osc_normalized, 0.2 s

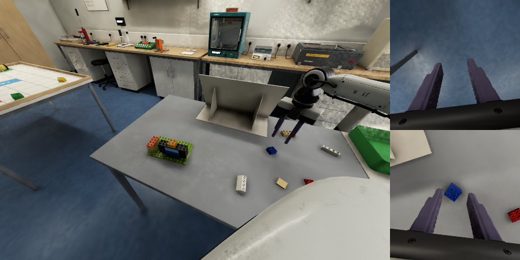R 313 -578 92, 1 1 -100, -98 -20 -1, 45. L 432 473 123, 0 0 -100, -38 93 0, 45. Base. Head -30 41. Camera 143 -42 496, 65 -37 -66, -50 -87 0

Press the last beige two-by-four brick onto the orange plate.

[-0.051, -0.331, -0.033, 0.000, -0.002, -0.417, 0.30, 0.000, 0.000, 0.000, 0.000, 0.000, 0.000, 0.30, 0.000, 0.000, 0.000, 0.000, 0.000]
